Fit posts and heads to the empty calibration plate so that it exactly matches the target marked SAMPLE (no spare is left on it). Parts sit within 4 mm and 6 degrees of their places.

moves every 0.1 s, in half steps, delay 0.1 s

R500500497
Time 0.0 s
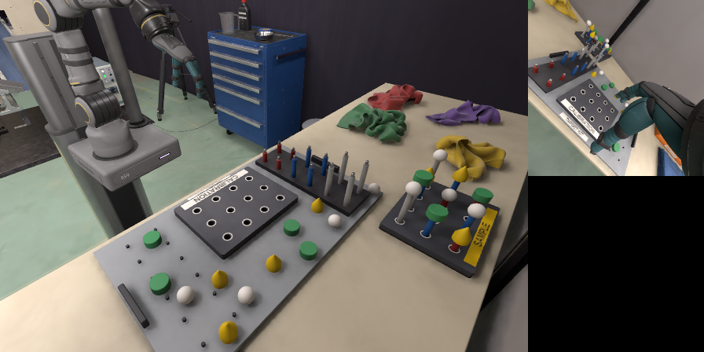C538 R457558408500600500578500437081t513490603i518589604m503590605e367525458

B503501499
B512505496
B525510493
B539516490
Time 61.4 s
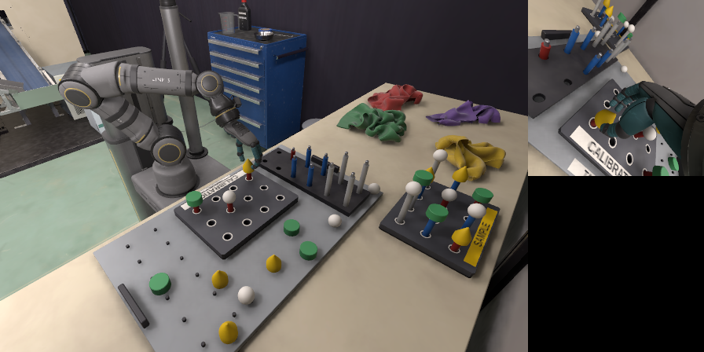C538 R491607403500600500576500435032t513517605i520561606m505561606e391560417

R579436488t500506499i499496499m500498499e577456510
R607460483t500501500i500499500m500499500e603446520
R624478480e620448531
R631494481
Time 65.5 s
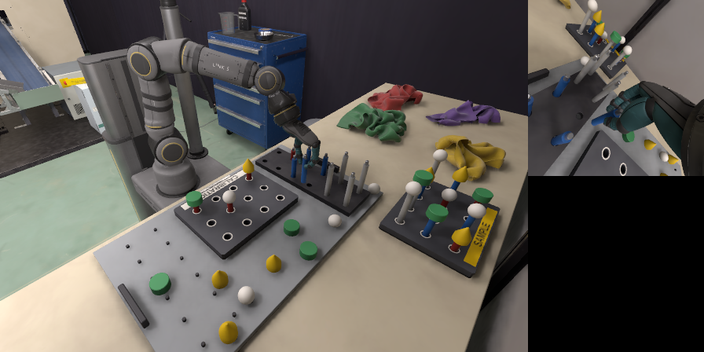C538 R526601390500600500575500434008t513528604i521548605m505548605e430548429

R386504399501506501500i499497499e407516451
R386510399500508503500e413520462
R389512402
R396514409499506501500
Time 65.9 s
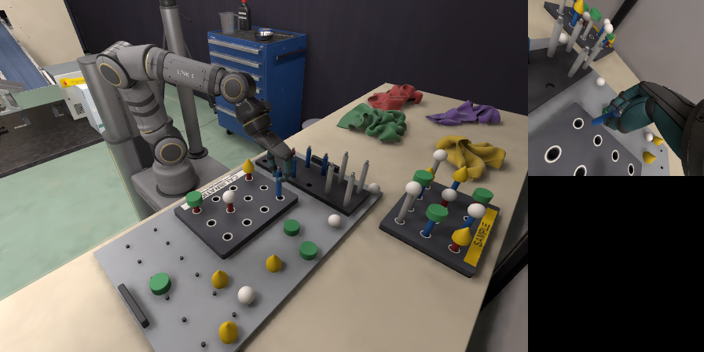C538 R508601375501600500573500431008t513528604i520548605m505548605e414550421

R414516425500506500500
R435518444
R463512466
R482508484
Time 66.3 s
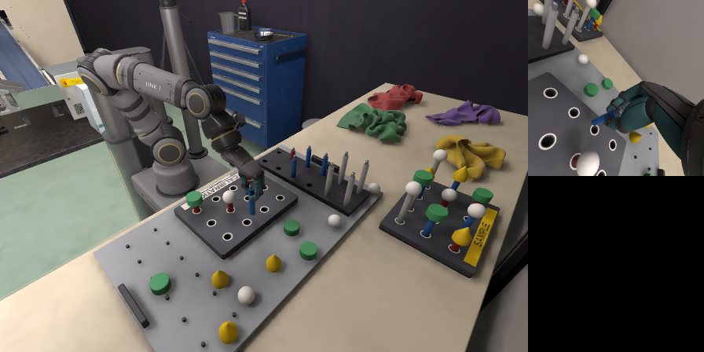C538 R493603363501600500570500429008t513528604i520548605m505548605e405553419

R495502493
hold
hold
hold
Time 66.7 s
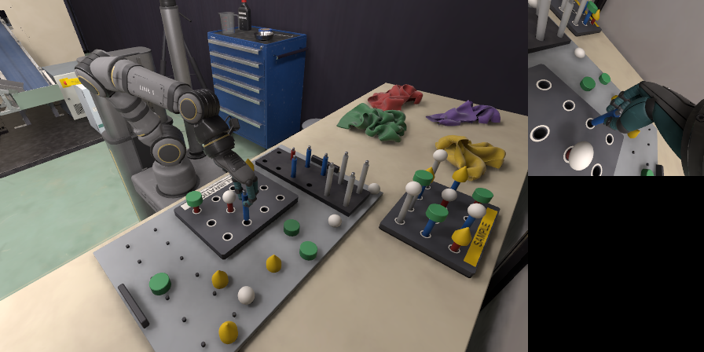C538 R491604361500600500570500429008t513528604i520548605m505548605e403553418

R500506500
R501514501
R501520501
R501522501
R500522500
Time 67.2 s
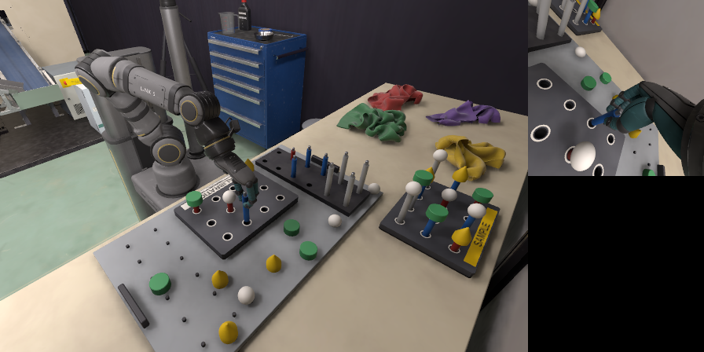C538 R491606361500600500570500429008t513528604i520548605m505548605e404553419

R500522497
R500522497
R500522497
R501516499
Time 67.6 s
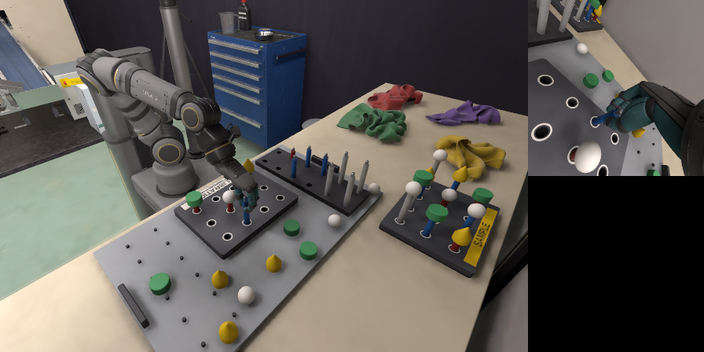C538 R491609361500600500570500428008t513528604i520548605m505548605e404553419

hold
hold
Rt501506498m500498500
hold
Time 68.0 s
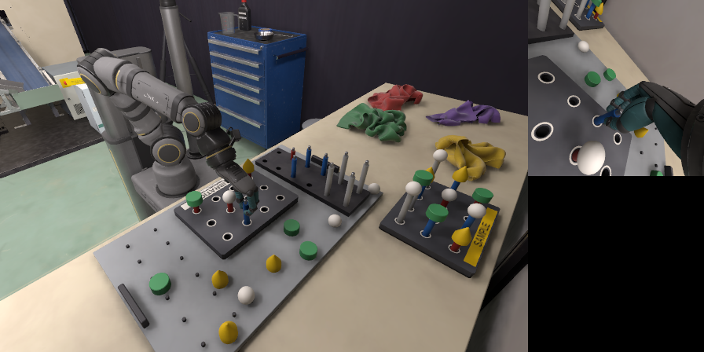C538 R491611361500600500570500429008t513528604i520548605m505548605e405552419

hold
Rt500502499i500498499m500499499
Rt500500501i500499500m500500499
Rt500499500i500501500m500501500
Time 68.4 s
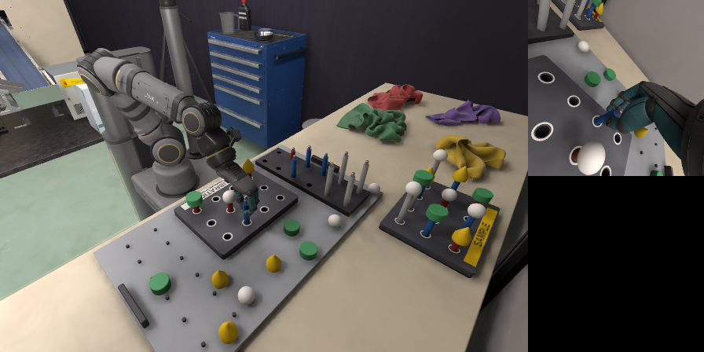C538 R491611361500600500570500429008t513528604i520548605m505548605e405552419

Rt500499500i500502500m500502500
Rt500498500i500503500m500503500
Rt500497500i500503500m500503500
Rt500495500i500507500m500506500
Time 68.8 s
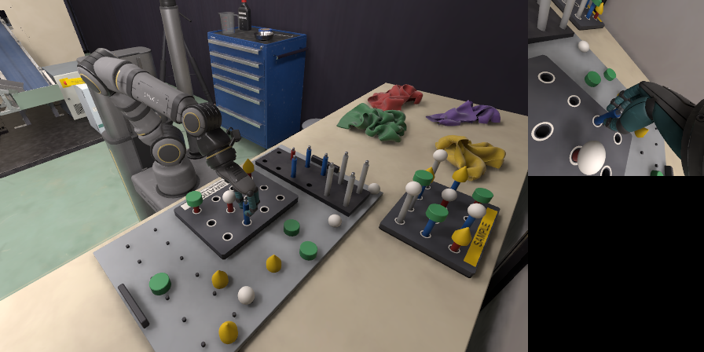C538 R491611361500600500570500429011t513526605i521550605m505550605e405552419

Rt500497500
Ri499504500
hold
R501488499e495502493
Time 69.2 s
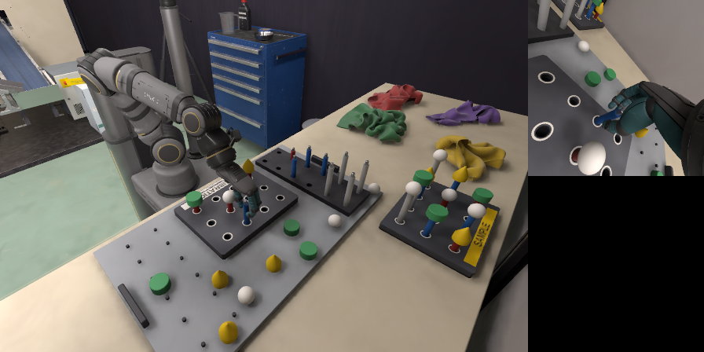C538 R491611361500600500570500429021t512522605i520557605m505556605e405552419

R501470499e493504493
R506446503t500497500i500502500m500503500e493504493
R512426511e500500497
R533424530e514494502
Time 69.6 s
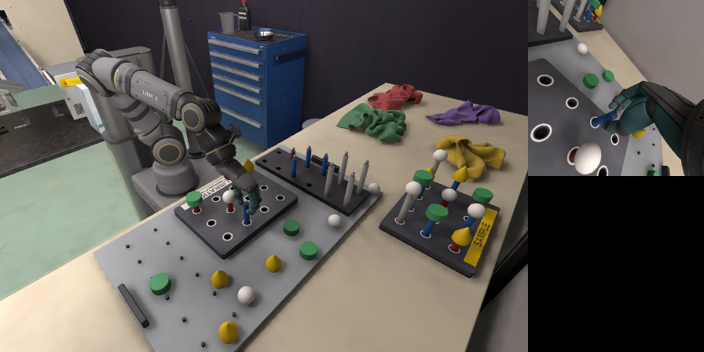C538 R491608361500600500570500429023t512522605i520557605m505557605e404553418

R559438554500498500500e536486508
R583460575500496500500e555482514
R598482589500494500500e566480519
R604498594e573480526
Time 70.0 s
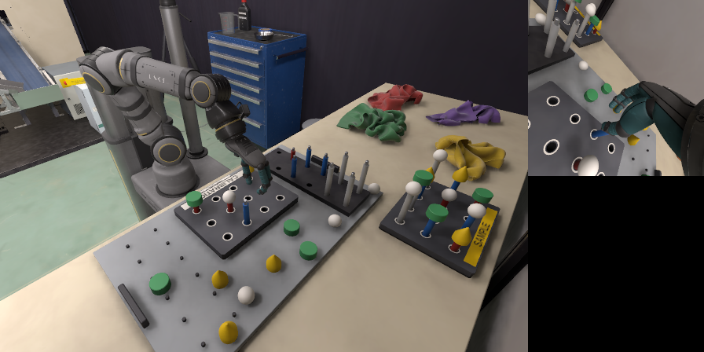C538 R499597368500600500570500429027t512520605i520559605m505559605e408551419

R605506595500494500500
R605510595
R605510595500494500500
R605510595
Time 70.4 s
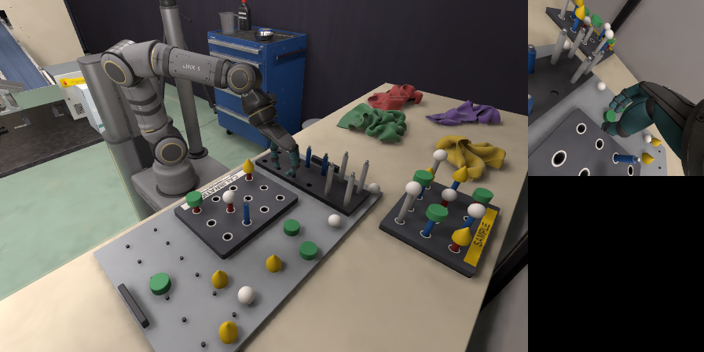C538 R515597382500600500572500431027t512520605i520559605m505559605e420548424

R605510595501494499500
R602512593
R598514589501494499500
R584516577
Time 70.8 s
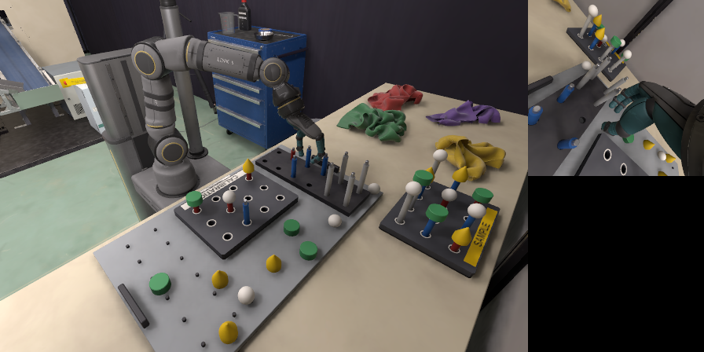C538 R532599397499600500574500433027t512520605i520559605m505559605e435548432

R567518560
R543516539
R522512520
hold
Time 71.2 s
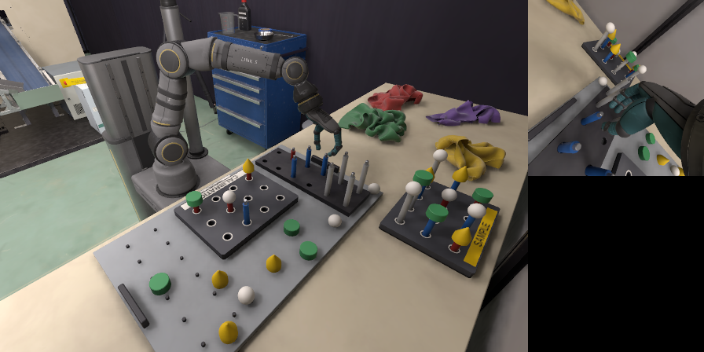C538 R544602407499600500575501434027t512520605i520559605m505559605e446551439

hold
R499500499500498500500
hold
R500498497
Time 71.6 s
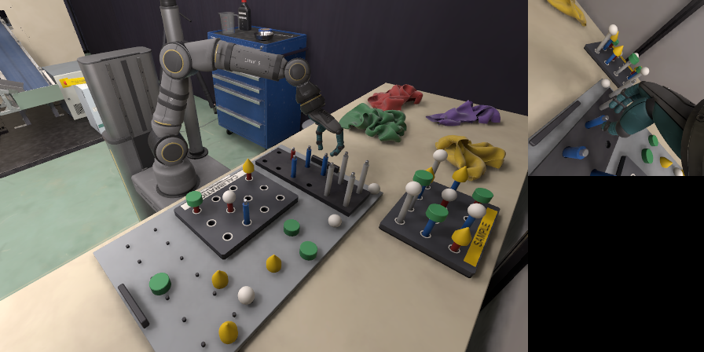C538 R545603409500600500576500435027t512520605i520559605m505559605e447551439

hold
hold
hold
R499516499
R497532497t500502500i500498500m500498500
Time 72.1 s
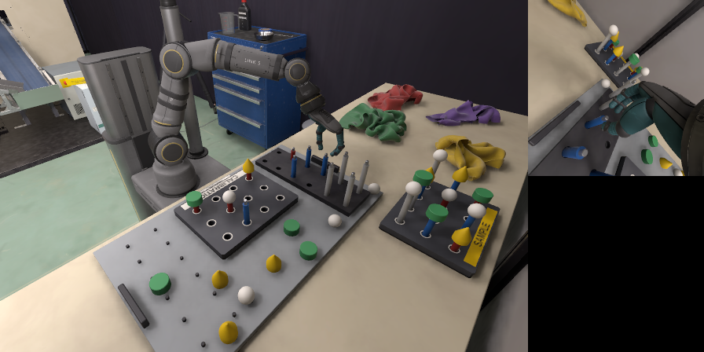C538 R545602409500600500576500435027t512520605i520559605m505559605e447551439

R496548499t501505499
R497550497t500503500i500498500
R499542499t500505500i500495500m500495500e506504511
R500528497i500495500
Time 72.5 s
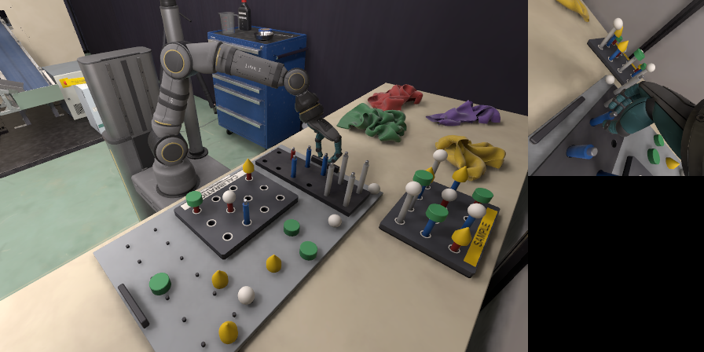C538 R545609409500600500576500435021t513523604i520557605m505557605e447551440

Rt500504500i500495500m500495500
Rt500504500i500494500m500495500
Rt500504500i500494500m500495500
R499500499t500504500i500494500m500495500
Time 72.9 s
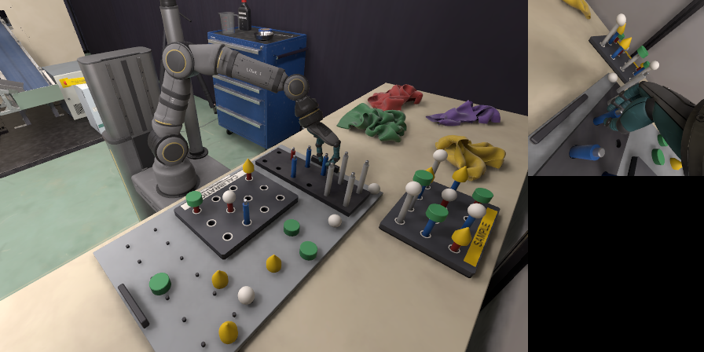C538 R545612409500600500576500435010t513528605i520550606m505551605e448552441

Rt500499500i500499500m500497500
Rt500505499i499497499m500499499
Rt501507498m500499499
Rt501508498i500496499m500498499
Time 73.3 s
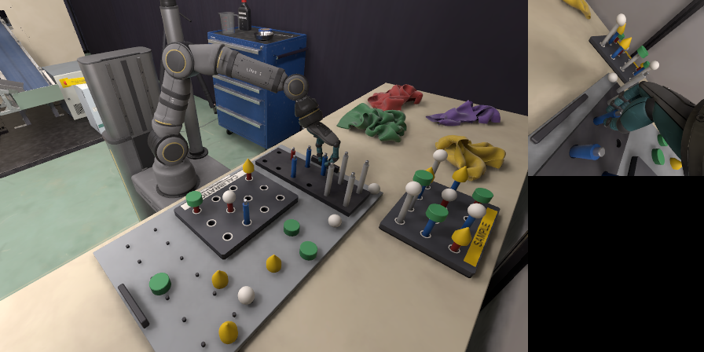C538 R545612409500600500576500435008t512527605i520548606m505549605e448552441

hold
hold
R500484497
R498466496
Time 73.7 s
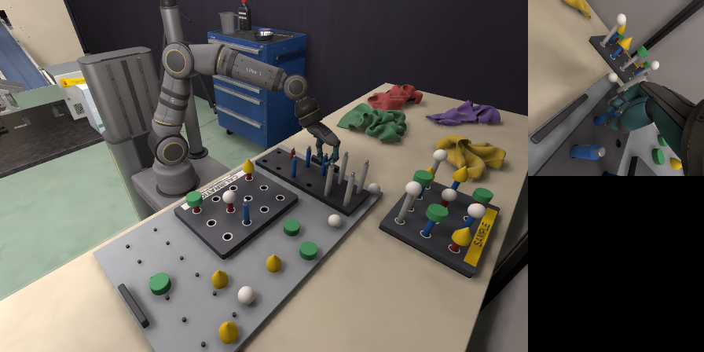C538 R545612409500600500576500435007t513528605i521547606m506549605e448552441

R491442492
R481424485500502500500m500496498
R453422468500506500500
R427428450500508500500
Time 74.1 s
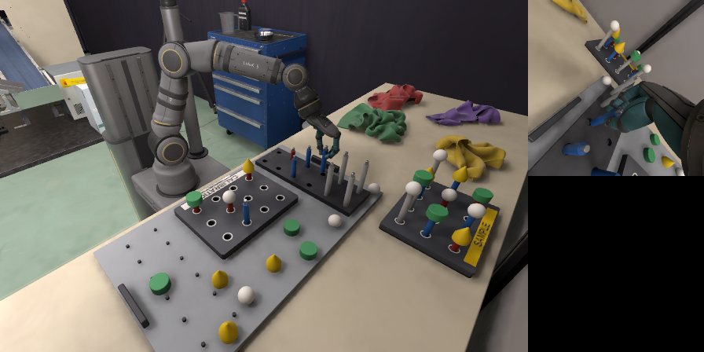C538 R544604408500600500576500435007t513528605i521547606m506549605e446551440

R402444433500510500500
R389460423500512500500
R383472421500512500500
R381478419500512500500
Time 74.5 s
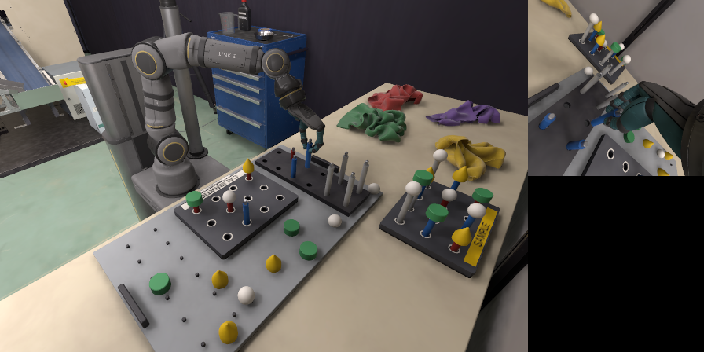C538 R529595398500600500572500431007t513528605i521547606m506549605e433548431

R380480421500512500500e391516433
R381482419500512503500e395524443
R380482421500512503500
R380482418500512503500
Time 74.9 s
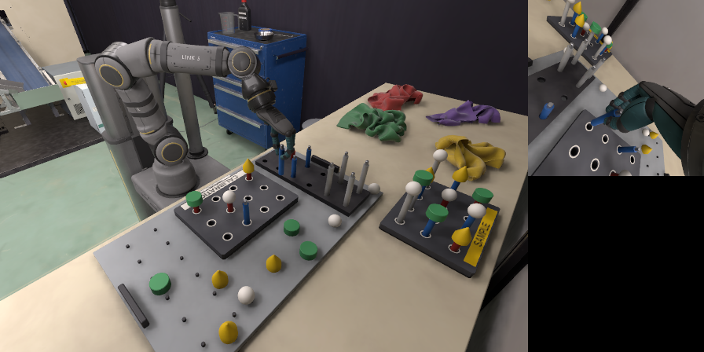C538 R510592386501600500567500426007t513528605i521547606m506549605e415549421

R380482418499512501500
R379482420499512501500e413538486
R380484421500514500500e419540491
R383490421501514501500e426540495
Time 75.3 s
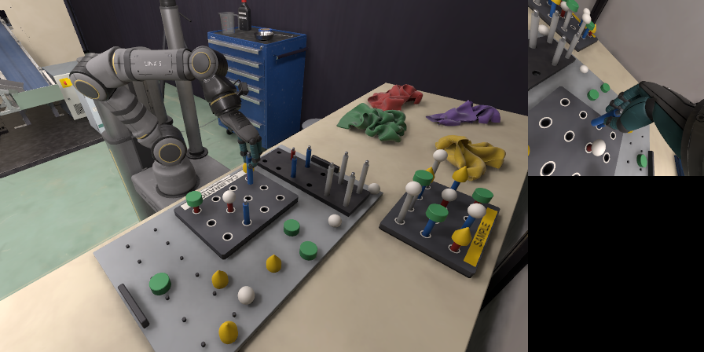C538 R491589374500600500563500422007t513528605i521547606m506549605e400555417

R389506423501512501500t502507498i498496498m499497499e434540502
R400526431500510503500e439538507
R428556451e451532509
R456578471499504501500e464524510
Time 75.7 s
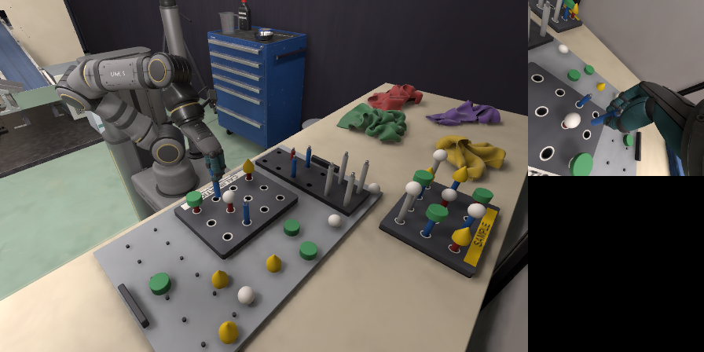C538 R473590363500600500558500418007t514528605i520547606m505549605e389561417

R481582488e478514510
R494570495500502500500e488508508
R499546499
hold
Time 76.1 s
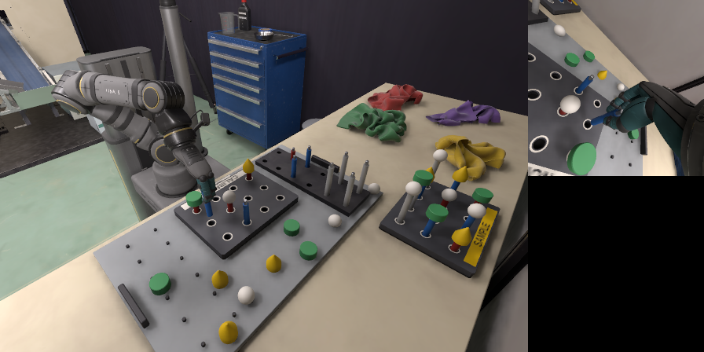C538 R469601361500600500557500418007t514529605i520548606m505548605e384564418

Rt500507498m500498499
hold
R501500499
hold
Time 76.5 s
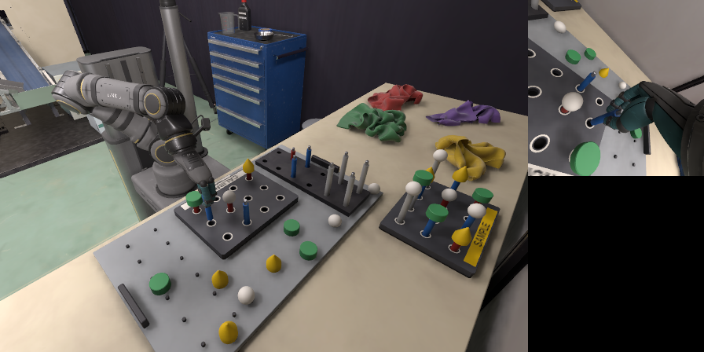C538 R469604361500600500556500417007t513529605i520548606m505549605e384565419

hold
R501508499
R503514497
R503522497
R501522499
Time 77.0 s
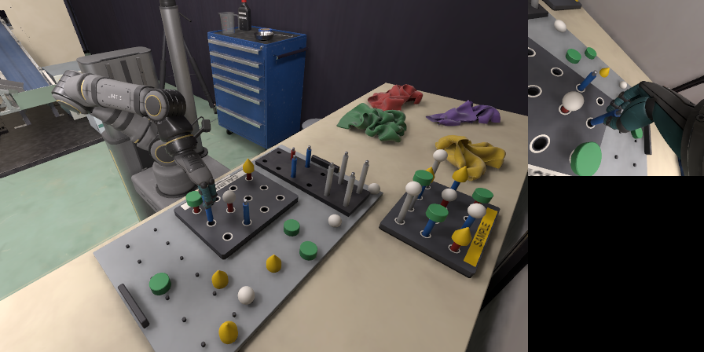C538 R469605361500600500556500417007t513529605i520548606m505549605e384565419

R503522500
R501522501t499506498
R503522500
R501522501
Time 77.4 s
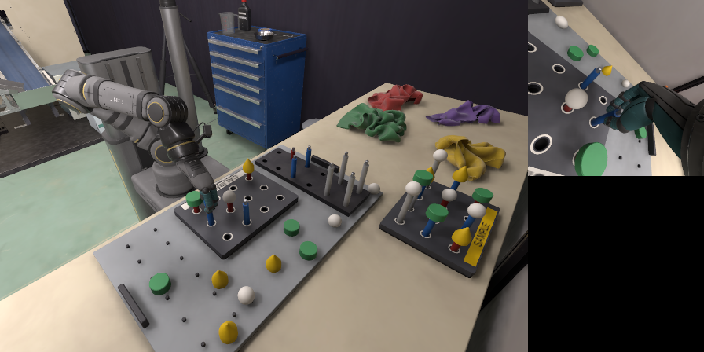C538 R470609361500600500556500417007t513529605i520548606m505549605e384564419

R501516499
hold
hold
hold
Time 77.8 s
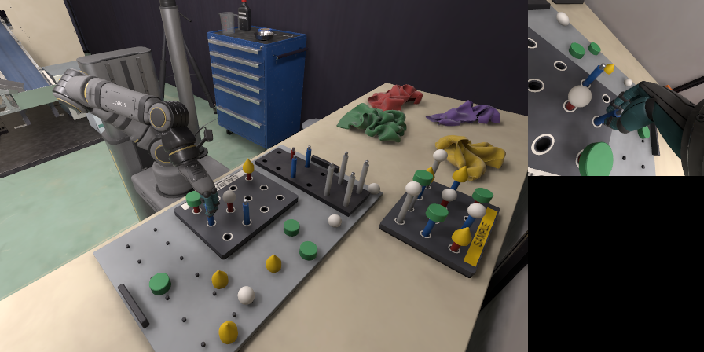C538 R470611361500600500556500417007t512528604i520547605m505549605e384564419

Rt501505499i500497499
Rt500502500i500499500m500499500
Rt500499500i500501500m500501500
Rt500499500i499502500m500502500
Rt500498500i500502500m500502500
Rt500498500i500503500m500503500
Rt500495500i500507500m500506500
hold
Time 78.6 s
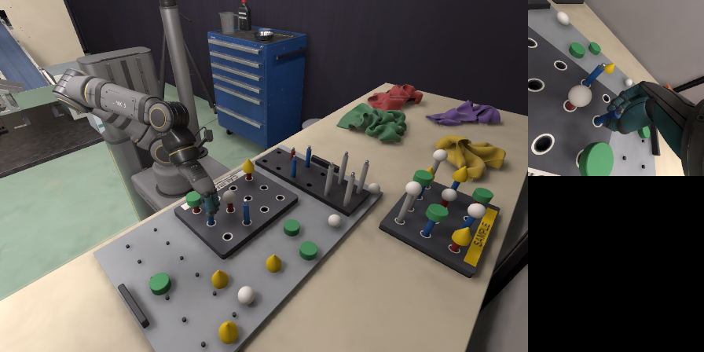C538 R470611361500600500556500417013t512525605i520551606m505552605e384564419

Rt501497500
hold
R500496500
R500480500e497504494
R503458500t500498500i500502500m500502500e498504493
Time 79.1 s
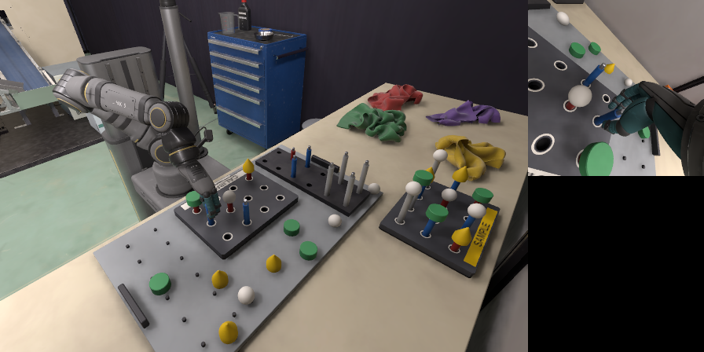C538 R470611361500600500556500417022t513522605i520556606m505556605e384564419

R507432504500498500500i500503500m500503500e504500490
R516416512t500498500e511494491
R540422533500492500500e524484489
R565440556500488500500e535476488
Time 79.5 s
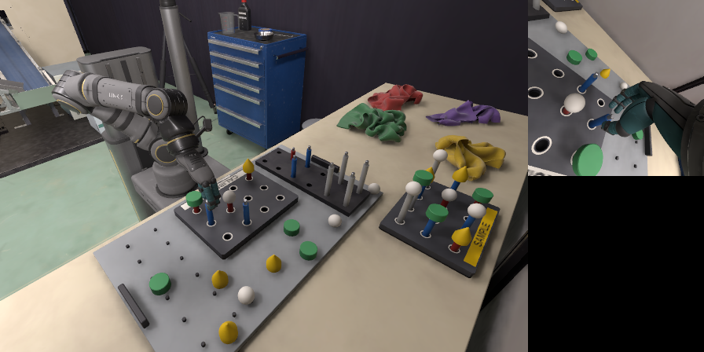C538 R471603362500600500557500418026t513520605i520559606m505559605e385564418

R587466576500482500500e545470489
R599488587500480500500e552468490
R602504593501480501500e558466493
R604512594501480501500e565466497
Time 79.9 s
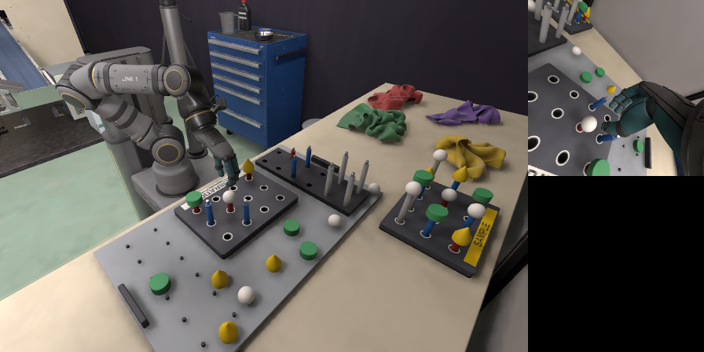C538 R482595371500600500563500422027t513520605i520559606m505559605e391560417

R605514595500480500500e569466501
R607514594501480499500e575466506
R607514594501480499500e580466513
R605514593501480499500
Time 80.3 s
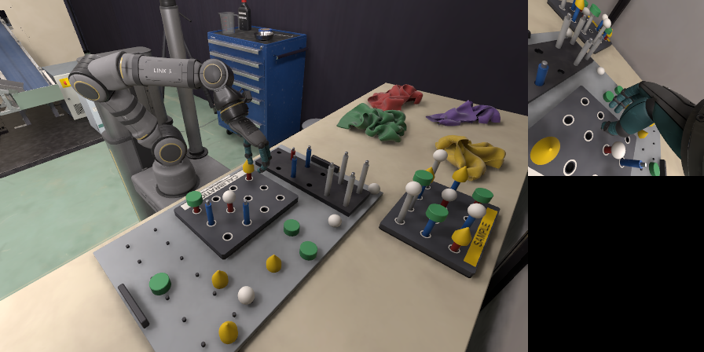C538 R499597386499600500571500429027t513520605i520559606m505559605e402554416

R602514590501480499500
R593516585501480499500
R576520569501484499500
R555520550500488497500
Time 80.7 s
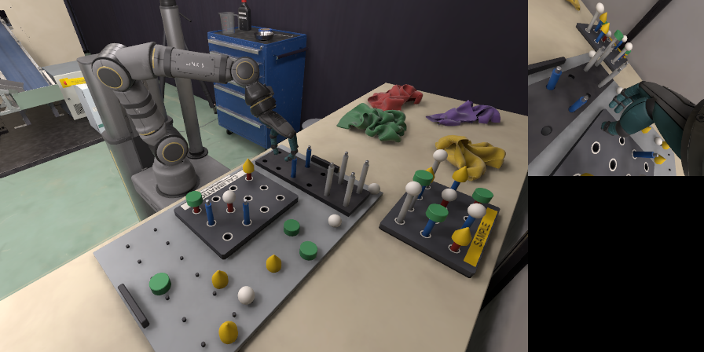C538 R515600400499600500578501437027t513520605i520559606m505559605e415549420

R534514528
R516508512
hold
hold
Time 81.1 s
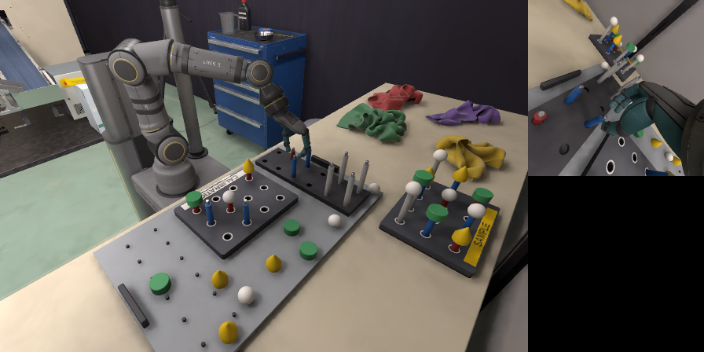C538 R523602407500600500581500441027t513520605i520559606m505559605e422548424

hold
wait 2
R500516497
R500534497501500501500t500502500i500498500m500498500
R498548496
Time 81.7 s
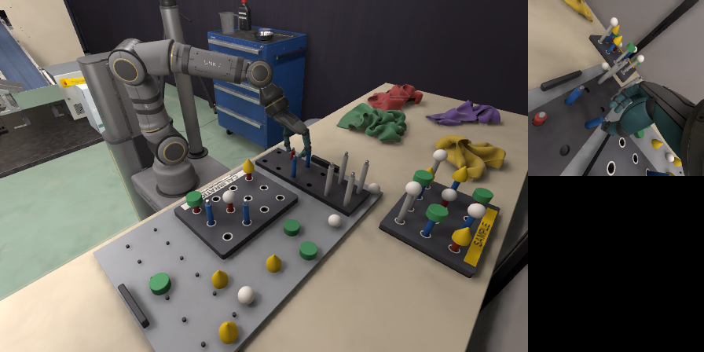C538 R523603407500600500581500442027t513520605i520559606m505559605e422548424

R500550497t500504500i500496500m500498500
R499540499t500506500i500494500m500495500
R499528499i500494500
Rt500505500i500493500m500495500
